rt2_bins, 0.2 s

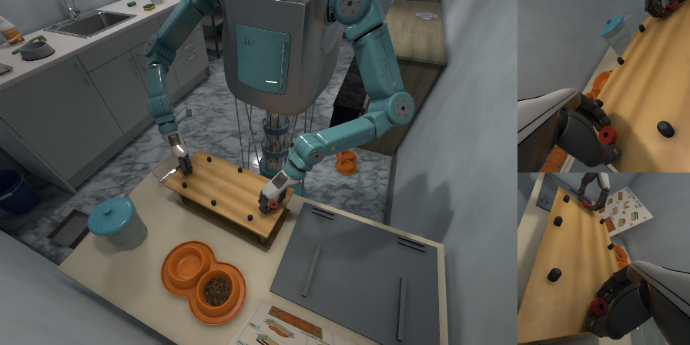R 442 -132 145, 0 -1 -100, 56 83 -1, 35, tips 15 22 125, 21 72 125, 4 72 126. L 423 226 148, 0 0 -100, -91 42 0, 35, tips 15 -22 124, 22 -71 125, 4 -72 125. Base. Camera 789 424 787, -54 -37 -76, -53 85 -3

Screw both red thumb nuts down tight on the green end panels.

0 128 127 127 128 128 191 165 128 128 128 128 127 128 128 128 128 128 128 128 128 128 193 163 128 128 128 128 128 128 128 128 128 128 128 128
